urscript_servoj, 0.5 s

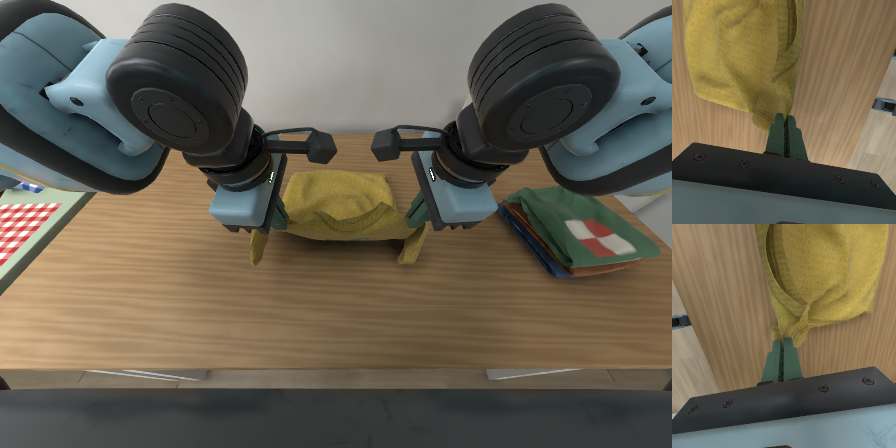R joints 126 39 -76 125 91 -96 -11, 436 -123 958, 20 8 -98, 97 10 21, 3. L joints 126 32 -76 123 90 -97 -6, 431 87 959, 20 -8 -98, -97 10 -21, 3. Torso joints 333. Base. Head 0 52. Camera 213 0 1227, 62 0 -79, 0 -100 0
servoj([2.2012, 0.6776, -1.3242, 2.1780, 1.5864, -1.6820, -0.1841]) # right
rq_move(249) # right
servoj([2.1953, 0.5615, -1.3182, 2.1481, 1.5665, -1.7016, -0.1027]) # left
rq_move(247) # left
set_torso([0.333])
set_base([0.000, 0.000, 0.0000])
set_head([0.0013, 0.9059])

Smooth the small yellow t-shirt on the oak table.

servoj([2.1421, 0.6109, -1.3657, 2.2081, 1.5583, -1.6588, -0.0889]) # right
rq_move(243) # right
servoj([2.1206, 0.6550, -1.3321, 2.2414, 1.5675, -1.6753, -0.1021]) # left
rq_move(255) # left
set_head([0.0039, 0.9057])
